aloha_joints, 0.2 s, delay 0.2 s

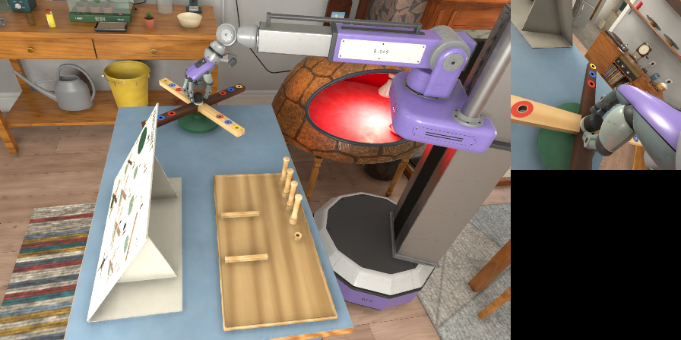R joints -9 88 209 20 -57 -37, 827 182 108, 0 -2 -100, 78 63 -2, 37, tips 15 21 122, 24 74 123, 6 73 123, -9 31 77, -18 31 69. Torso joints 640. Camera 427 1177 730, 13 -73 -67, -97 -24 8
[-0.150, 1.544, 0.209, 0.350, -0.988, -0.648, 0.40, 0.015, 0.021, 0.122, 0.024, 0.074, 0.123, 0.006, 0.073, 0.123, -0.009, 0.031, 0.077, -0.018, 0.031, 0.069, 0.640]

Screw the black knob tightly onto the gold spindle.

[-0.091, 1.548, 0.272, 0.628, -1.356, -1.349, 0.14, 0.015, 0.027, 0.122, 0.024, 0.062, 0.123, 0.006, 0.068, 0.123, -0.009, 0.031, 0.078, -0.018, 0.032, 0.071, 0.640]
